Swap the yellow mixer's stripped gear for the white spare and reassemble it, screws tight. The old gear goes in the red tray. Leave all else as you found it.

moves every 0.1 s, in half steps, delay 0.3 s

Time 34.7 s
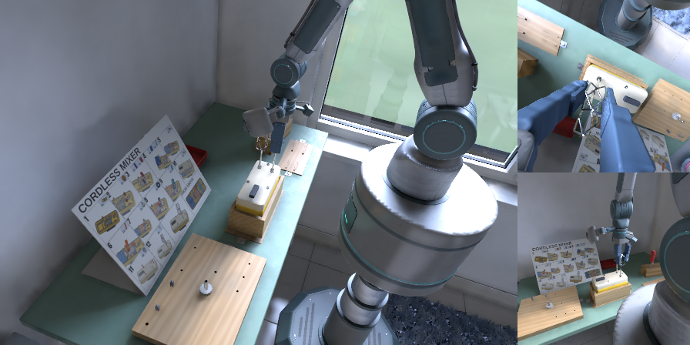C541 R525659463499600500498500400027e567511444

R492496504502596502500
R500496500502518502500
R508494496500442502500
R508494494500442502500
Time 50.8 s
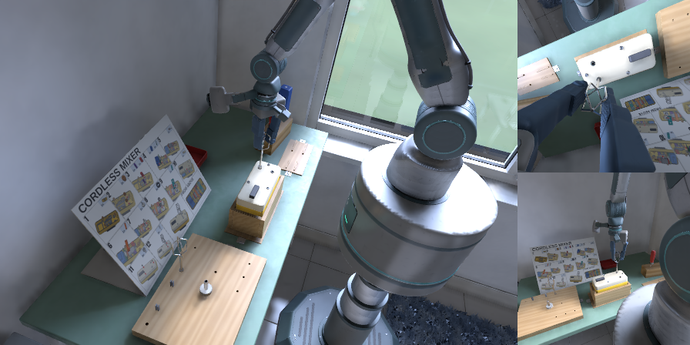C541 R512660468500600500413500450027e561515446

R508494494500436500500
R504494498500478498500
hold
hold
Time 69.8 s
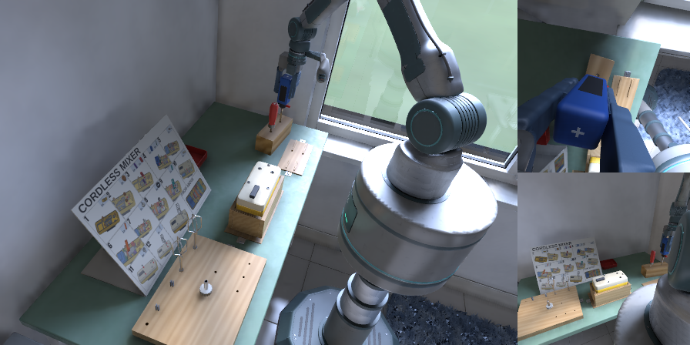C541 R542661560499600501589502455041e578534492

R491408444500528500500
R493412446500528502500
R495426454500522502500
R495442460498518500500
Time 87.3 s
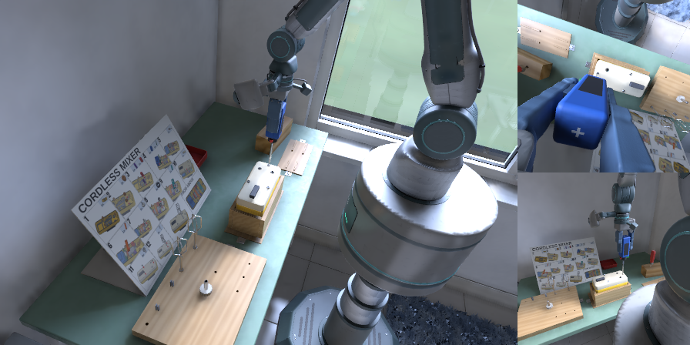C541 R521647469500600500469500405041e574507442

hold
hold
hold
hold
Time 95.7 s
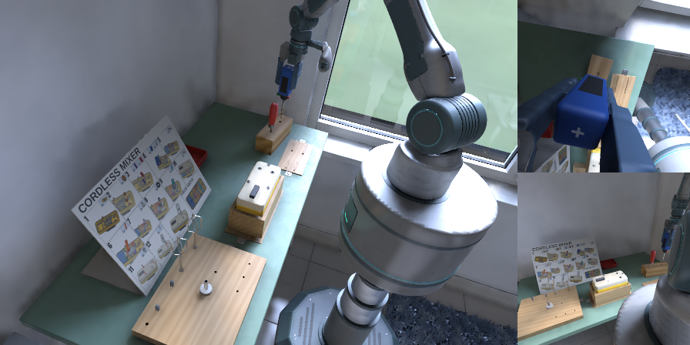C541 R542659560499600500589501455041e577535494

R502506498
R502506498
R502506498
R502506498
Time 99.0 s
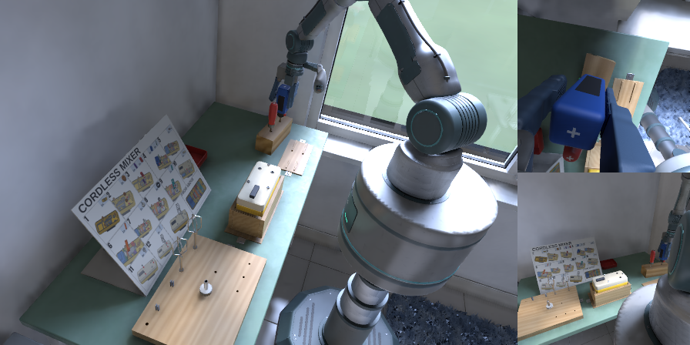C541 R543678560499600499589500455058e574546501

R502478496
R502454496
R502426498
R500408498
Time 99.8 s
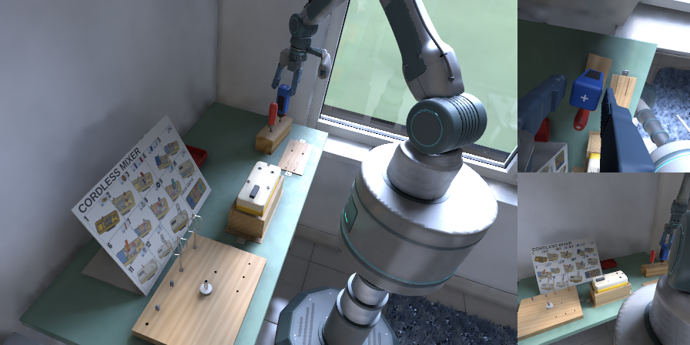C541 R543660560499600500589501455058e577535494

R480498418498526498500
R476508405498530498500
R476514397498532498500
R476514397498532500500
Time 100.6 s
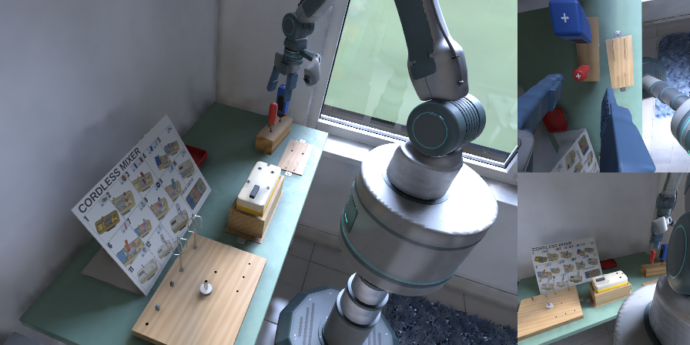C541 R534657527500600499567499426062e573522476

R474514399498532500500
R474514397496532500500
R476514397496532500500
R476514397498534500500
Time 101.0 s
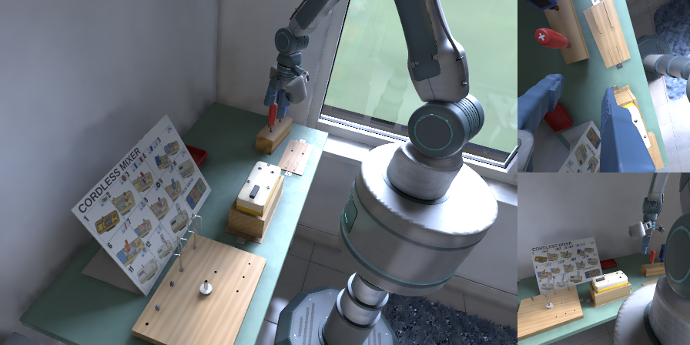C541 R528660505500600498546498411062e569519467

R474514397498534500500
R474516399496532500500
R474516399496532500500
R476514399498532500500
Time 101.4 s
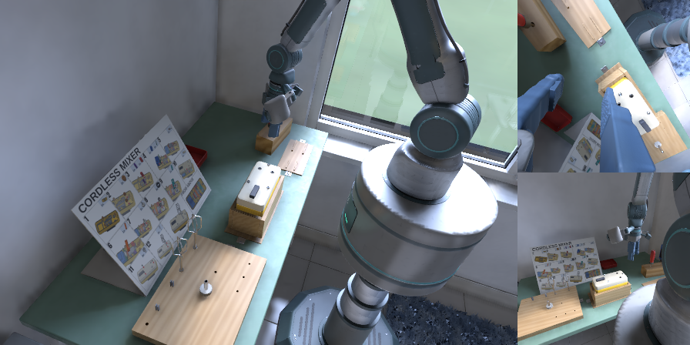C541 R522664483500600496522497403062e563518458

R474514397498534500500
R474514397496534500500
R474516401496532500500
R476514405498530502500
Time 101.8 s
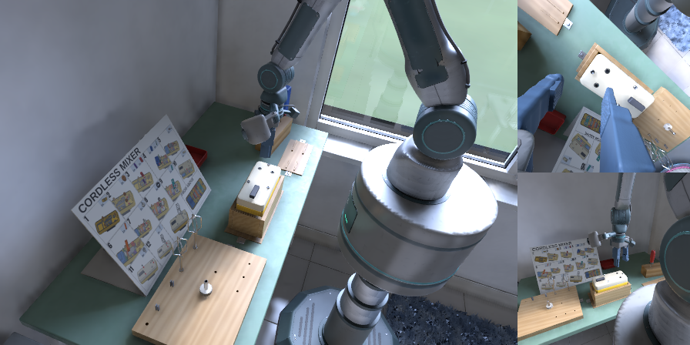C541 R516668461500600495497495400062e556518447

R480512416498526502500
R482510434498522500500
R489512460498514500500
R496514480498506502500
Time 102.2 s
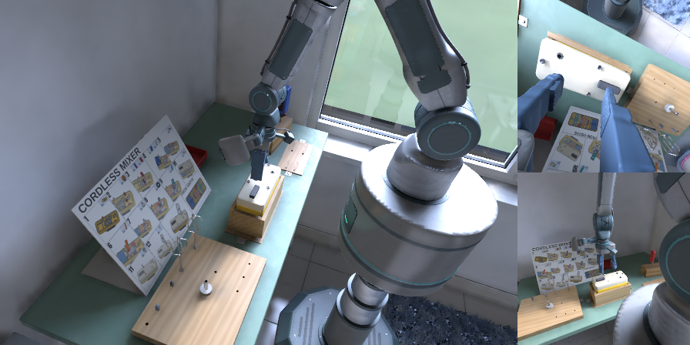C541 R511672440498600495475494403062e550520436

R500508494
hold
hold
R502498500
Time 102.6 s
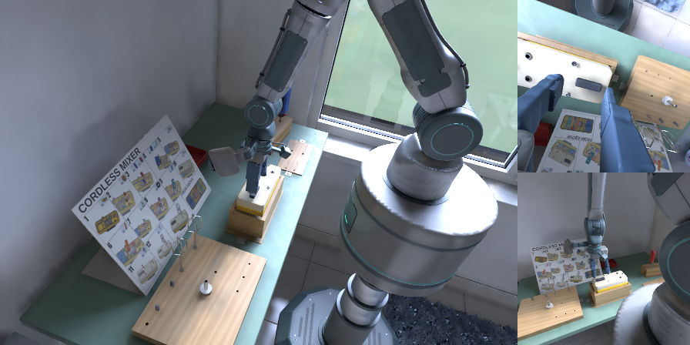C541 R509675434498600494468494405062e547522433

hold
hold
R502500502
hold
hold
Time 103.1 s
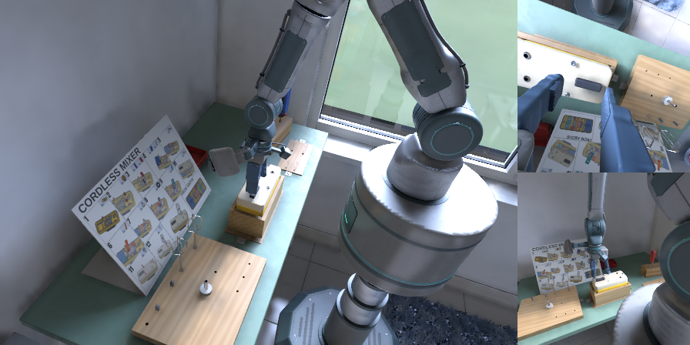C541 R509675434498600494469493405062e547522433

hold
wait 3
R502508500
R502520500
R502530500
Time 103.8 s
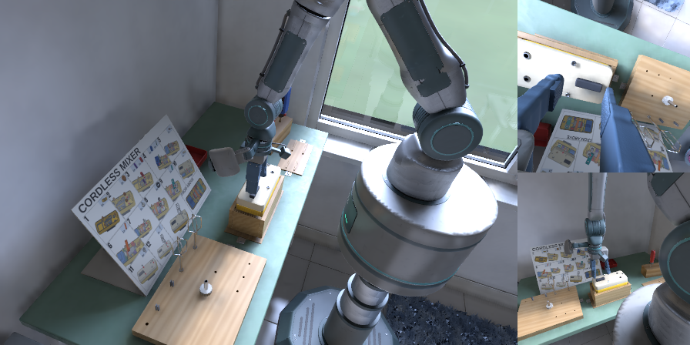C541 R509675435498600494469493405062e547522433

R502532500
R504524502
R504512504
hold
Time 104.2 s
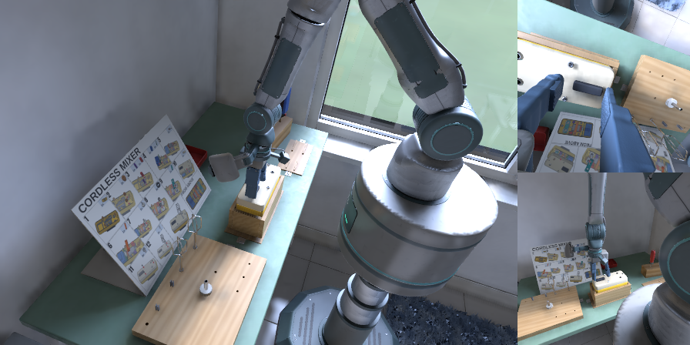C541 R509681435498600494469493405062e543527434

R502500500
hold
R502498500500500500460
R502498500500500500460
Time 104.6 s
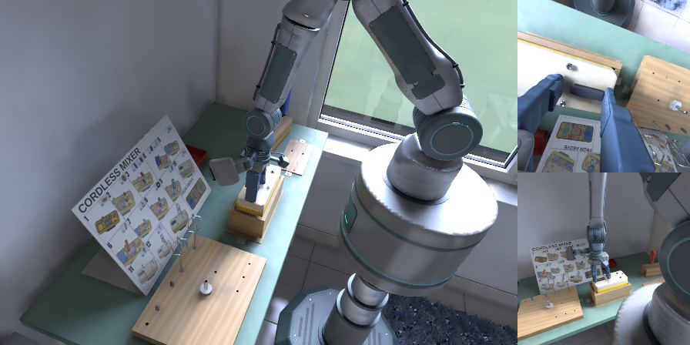C541 R509683435498600494469493405062e541528434

R502498500500500500460
R502498500500500500460
R502498500500500500490
R502498500500500500490
R502498500500500500490
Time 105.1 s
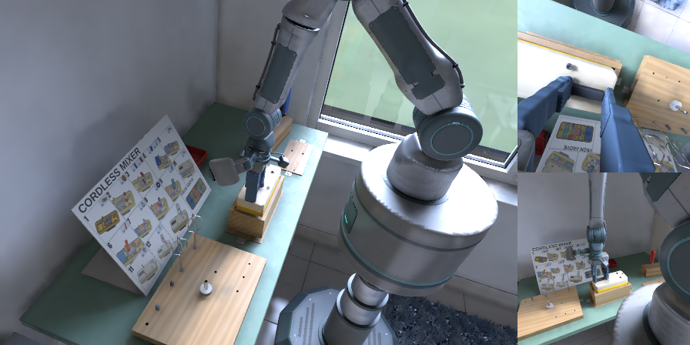C541 R509683435498600494469493405049e541528434

hold
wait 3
R502498498502500500500
R502498498504500498500
R502498498504500498500
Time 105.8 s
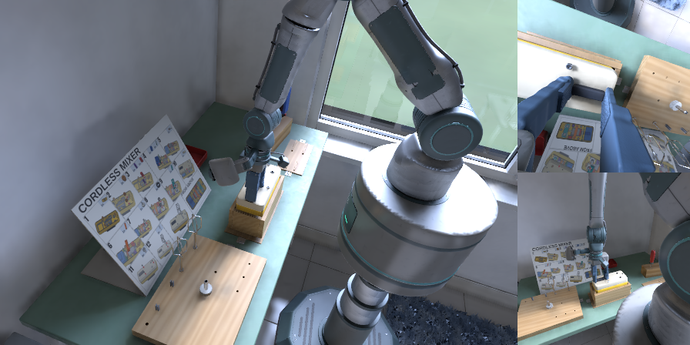C541 R509683435498600494469493405048e541528435

R502498500504500498500
R502498500
R502498500502500500500
hold
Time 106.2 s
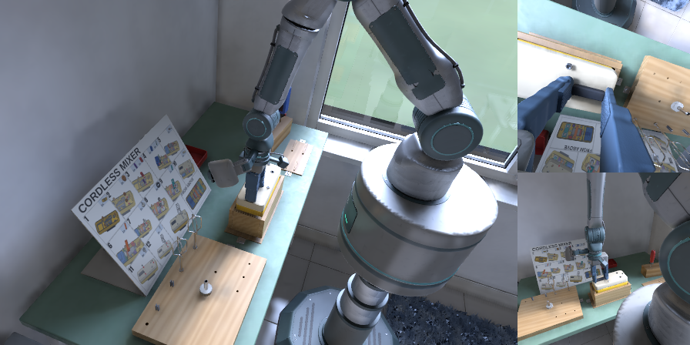C541 R509683435499600496468496405048e541528433

hold
R502498500500500502500
R502496500500500504500
R504496500502500506500
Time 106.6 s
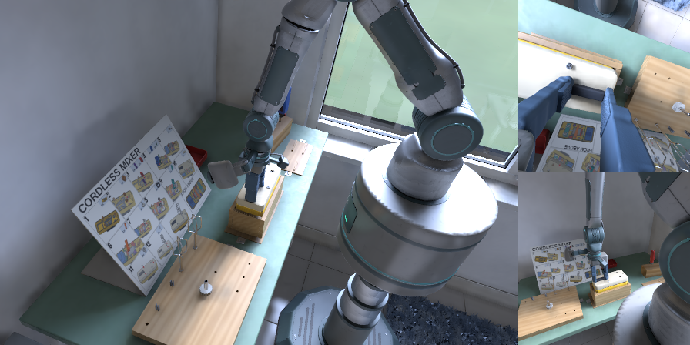C541 R509683435499600497468497405048e541528433

hold
hold
R502498500500500502500
hold
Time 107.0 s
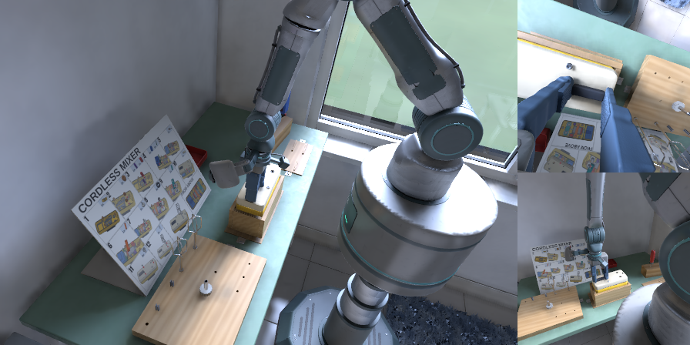C541 R509682435496600498469497405048e542527432

hold
hold
R502496500
hold
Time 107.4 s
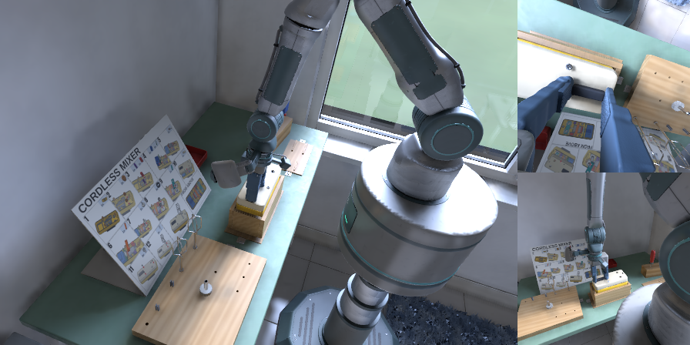C541 R510682435495600498469496405048e542527433

R502496500
R502494500
hold
hold
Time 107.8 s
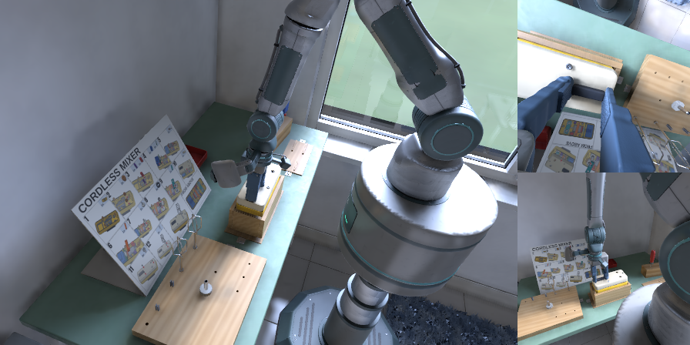C541 R509682435495600498469496405048e542527432

hold
R502494500498500498500
R502488500496500498500
R500482502494500496500
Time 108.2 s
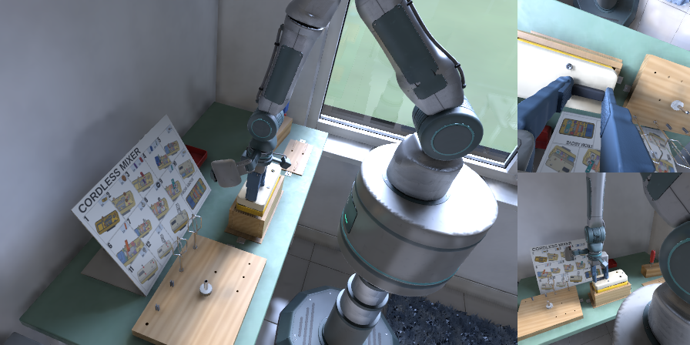C541 R509682435495600498469496405048e542527432

R502476502494500496500
R502476502
R502482500
R502490498
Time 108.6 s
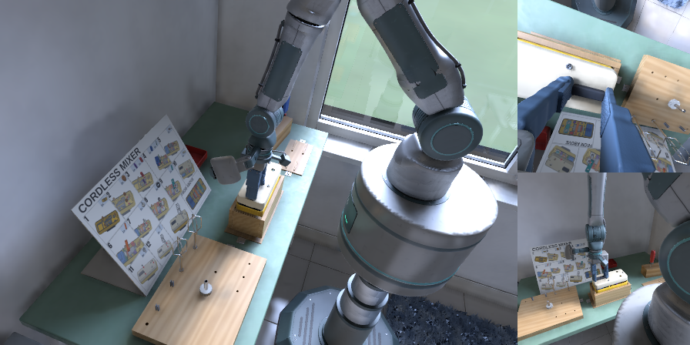C541 R509679435497600494468494405048e544525434

hold
R502498500
hold
R504496500
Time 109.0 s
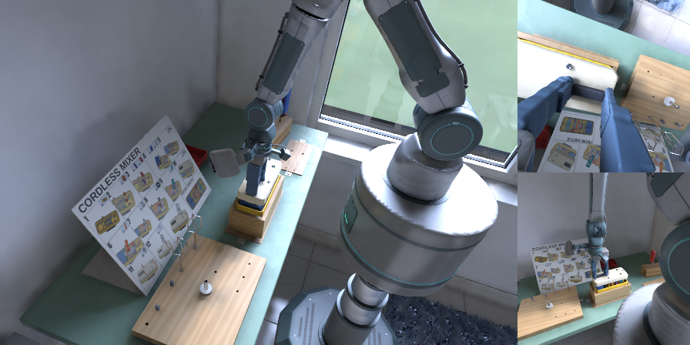C541 R509676435498600493468493405048e546523434

R504482500
R500468502
R490468508
R478478517
R457488529
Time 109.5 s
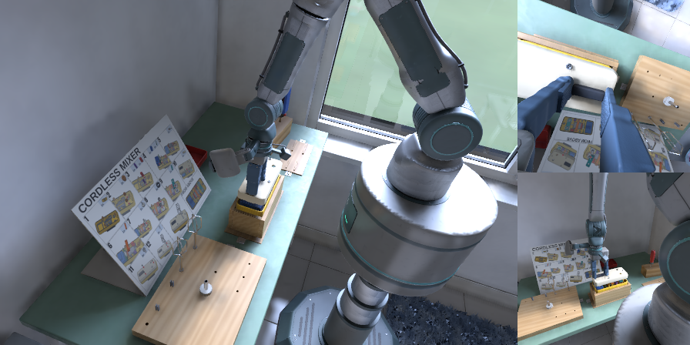C541 R509674435497600493468493405048e549521433

R437496541
R429506550
R431518548
R443542539
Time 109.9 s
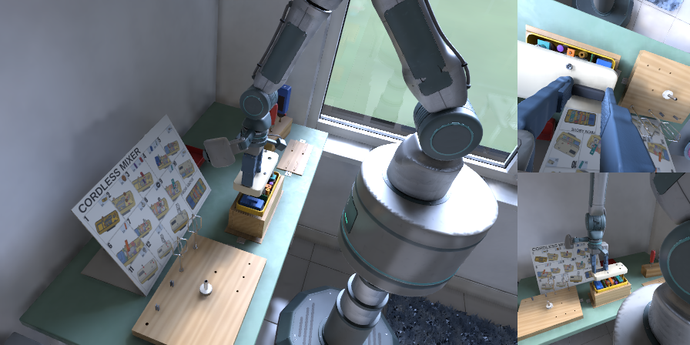C541 R502670440498600493469493405048e547523436

R457564531
R474584519
R488592508
R498592502
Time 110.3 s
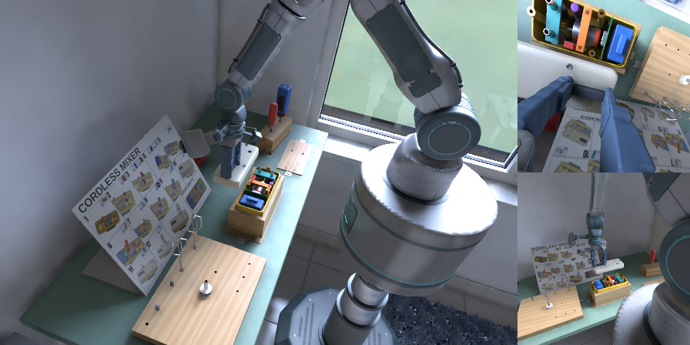C541 R488677449498600493469493405048e537534442

R502584500
R504566498
R502546498
R502528498
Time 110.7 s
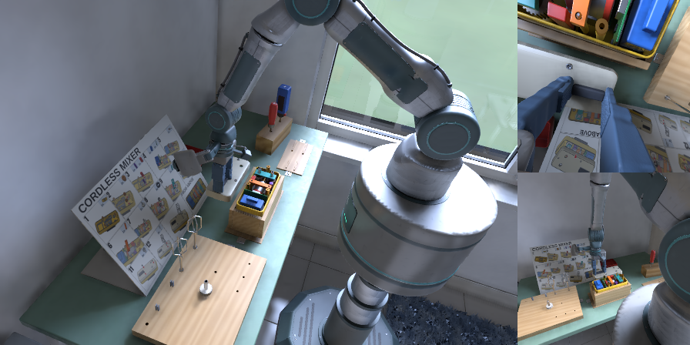C541 R485698451498600493468493405048e527550445

R502514500
R502504500
R502500498
hold
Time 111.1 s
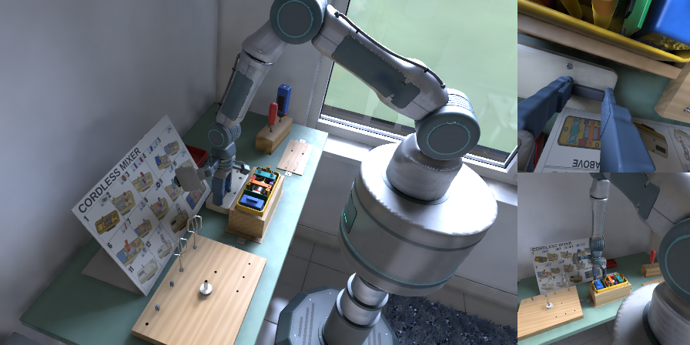C541 R485707451498600493468493405048e524556446

hold
R502500498500500500513
hold
hold
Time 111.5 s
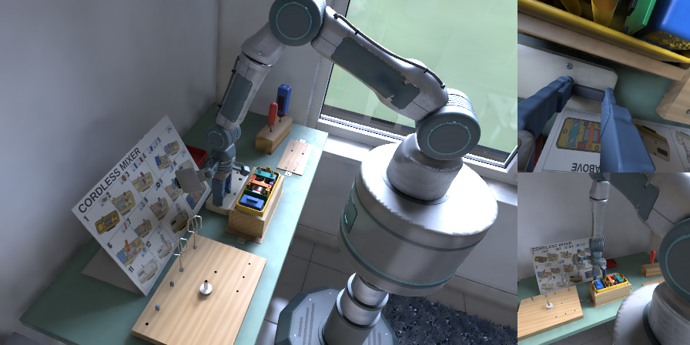C541 R485708451498600494469493405048e524556446

hold
hold
hold
hold
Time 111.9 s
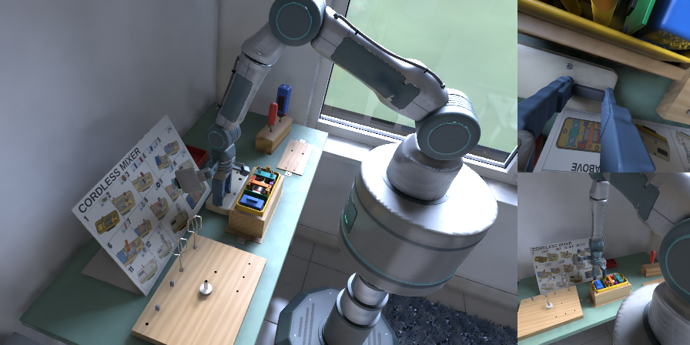C541 R485708451498600494469493405048e524556446

hold
hold
hold
hold
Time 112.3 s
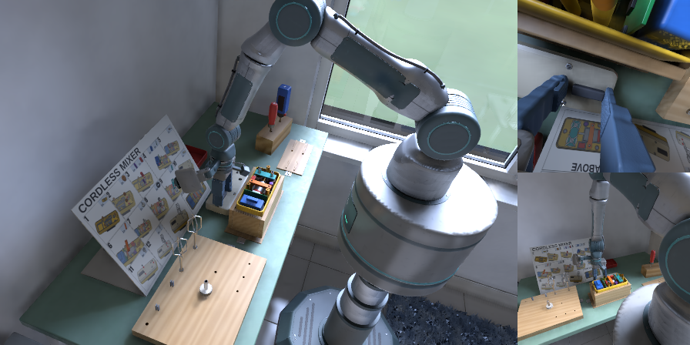C541 R485708451498600494468493405062e524556446

R502500498
R502500496
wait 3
R502482498
R504462500500500500515
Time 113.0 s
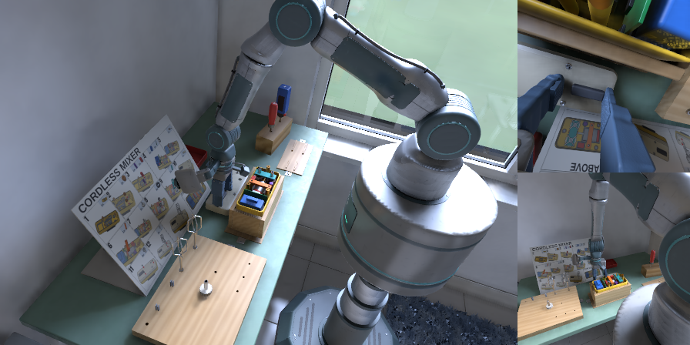C541 R485708451498600494468493405062e524556445

R510438502500492500500
R520424504498482500500
R532416509498468498500
R546418513498456498500
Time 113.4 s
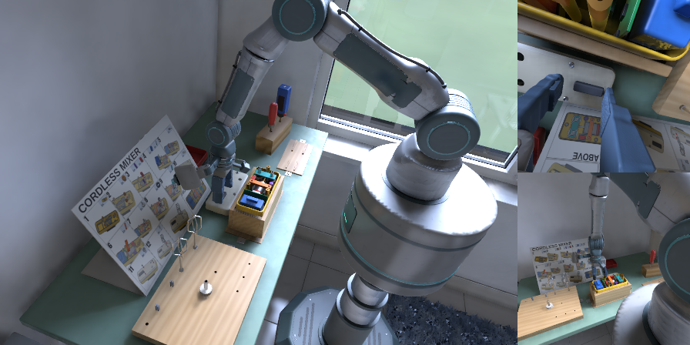C541 R486700451498600494471493405077e527550445

R556426515498446498500
R560436517496442498500
R562454517496440496500
R562472517498440496500
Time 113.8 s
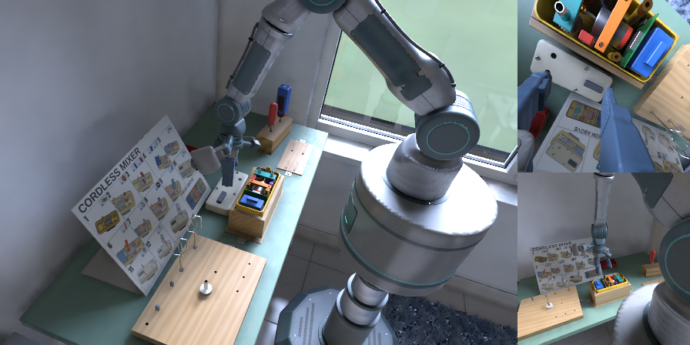C541 R494683454500600492501492400077e538535446

R562484517498440496500
R562488517498440498500
R562490517498440498500
R562488517498440498500
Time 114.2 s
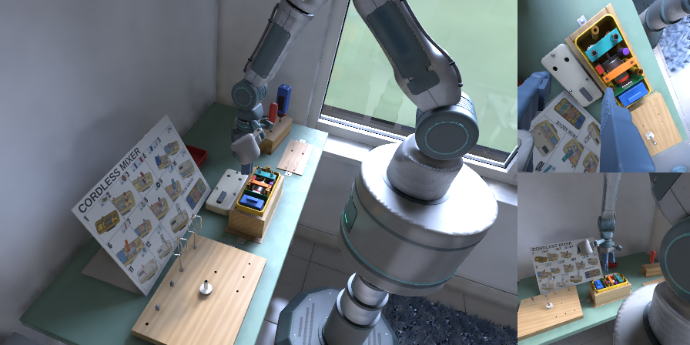C541 R508676458505600492545490411077e546527448

R560488517498440496500
R558490517498444496500
R550492513498452498500
R540494509498462498500
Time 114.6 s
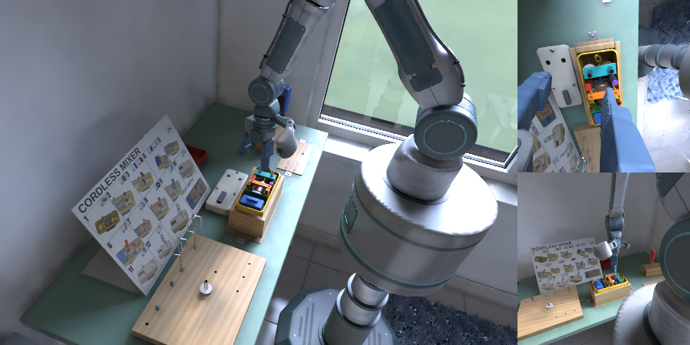C541 R521674462509599493580489441077e551523450

R526502505500476498500
R514510502500488498500
R506508500
hold
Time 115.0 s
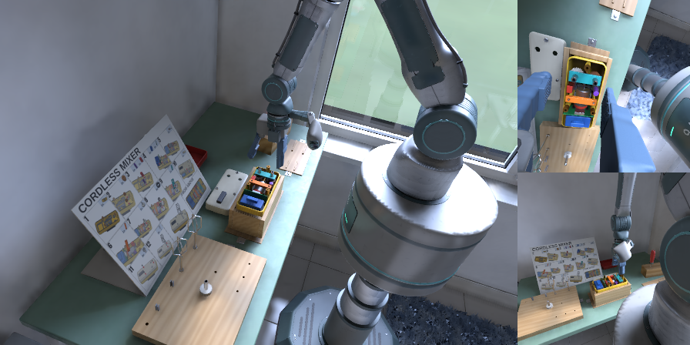C541 R529674464512599495593487467077e554522452

R502496498502500500500
hold
R502498498
hold
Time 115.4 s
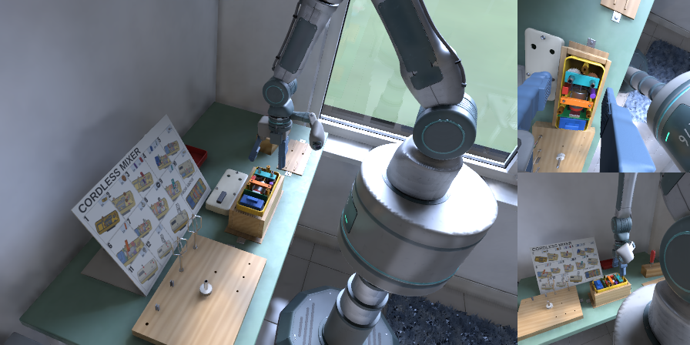C541 R530675464513599496594487468077e553522452

hold
hold
hold
R500516500
R498538502500498500500
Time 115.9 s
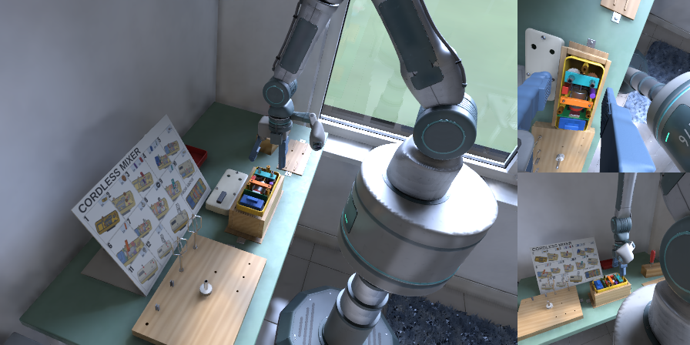C541 R530675464513599496594487469077e553522452

R498552502500496500500
R498554502
R498542500
R496524500500500502500
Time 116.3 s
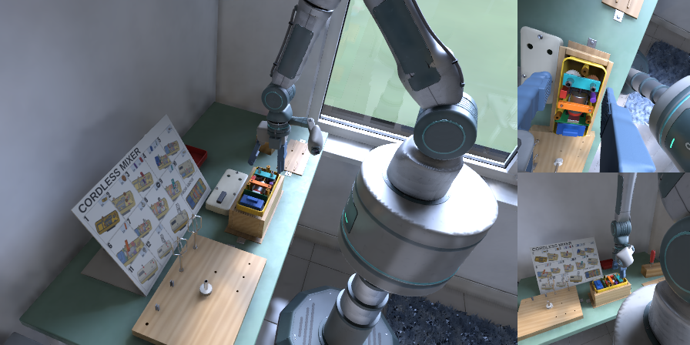C541 R529682465513599496594486470077e548528455

R498508500
hold
hold
R500498498500500500487
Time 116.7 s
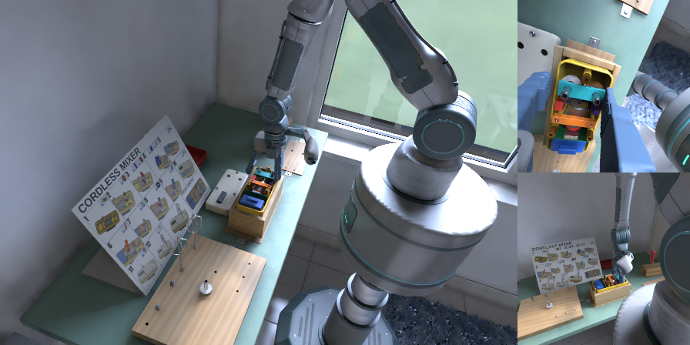C541 R529689465513599496595487470077e543533457

hold
R502498498
hold
hold
hold
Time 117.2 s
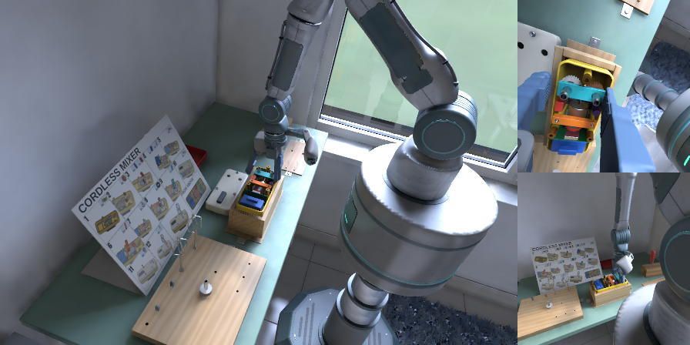C541 R528689465512599496595487470069e544533457

R504500498500500498496
hold
hold
R502486498
R502474498
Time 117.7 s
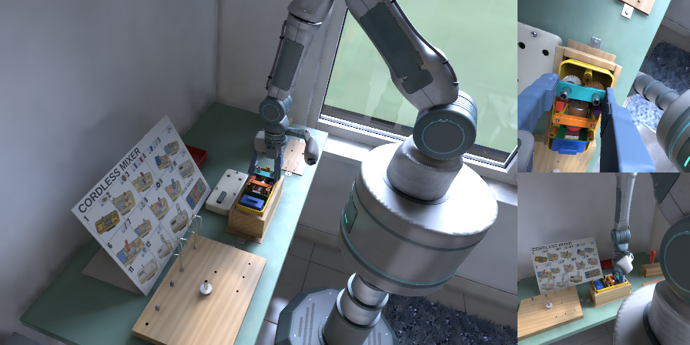C541 R528689465512599496595487470067e544533457

R502466498
R502466498
R498468492
R496472482
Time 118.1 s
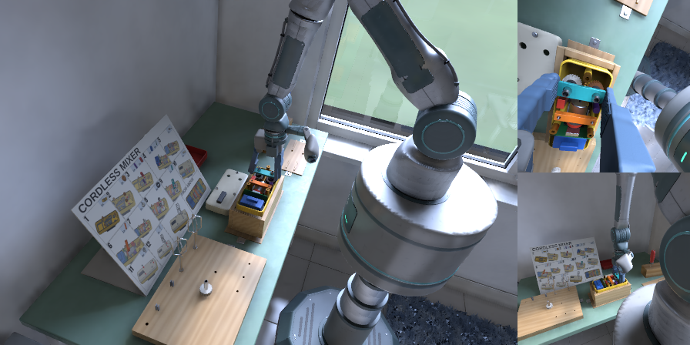C541 R528686465513599496595486470067e546530455

R489482462
R483492442500502502500
R476498423
R472498415
